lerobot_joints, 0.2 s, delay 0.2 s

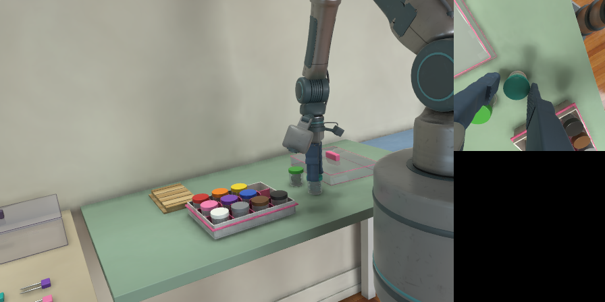R joints 7 41 121 14 23 -57, 462 -28 58, -7 10 -99, -60 79 12, 53. Torso joints 207. Base. Camera -383 721 482, 84 -47 -28, -51 -85 -10
{"j1.pos": 6.7, "j2.pos": 41.5, "j3.pos": 121.0, "j4.pos": 13.7, "j5.pos": 22.5, "j6.pos": -56.9, "grip.pos": 59, "t1.pos": 206.9, "forward.pos": 0.0, "left.pos": 0.0, "turn_left.pos": 0.0}

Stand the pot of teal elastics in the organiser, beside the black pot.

{"j1.pos": 6.5, "j2.pos": 41.5, "j3.pos": 120.9, "j4.pos": 13.7, "j5.pos": 22.5, "j6.pos": -56.8, "grip.pos": 38, "t1.pos": 206.9, "forward.pos": 0.1, "left.pos": 0.0, "turn_left.pos": 0.0}
